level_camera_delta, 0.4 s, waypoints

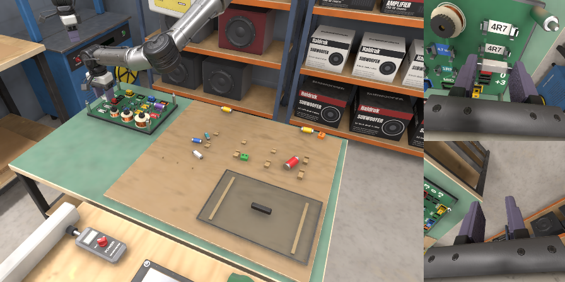R -620 516 1303, 0 100 -1, -52 1 86, 32. L -455 669 1066, 0 100 0, -91 0 42, 47. Base. Camera 744, 0 66 75, 100 0 0

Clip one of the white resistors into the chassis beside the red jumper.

R500500500 L501509499503500508490 B500500500
